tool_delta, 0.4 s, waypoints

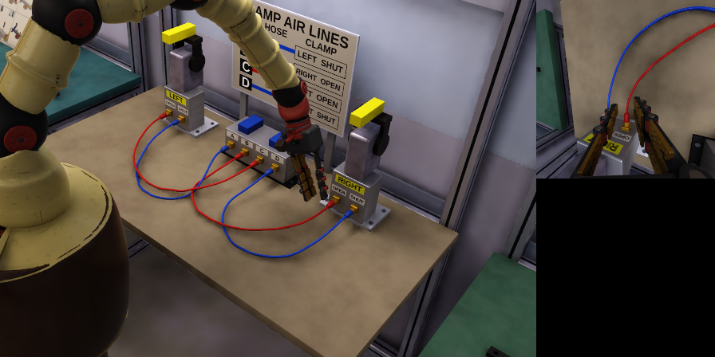R 175 926 1173, 31 91 -26, -74 40 54, 32. Base. Camera 1901, 3 60 80, 100 -5 0

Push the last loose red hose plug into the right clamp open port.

R581490469500501500549 B500500500
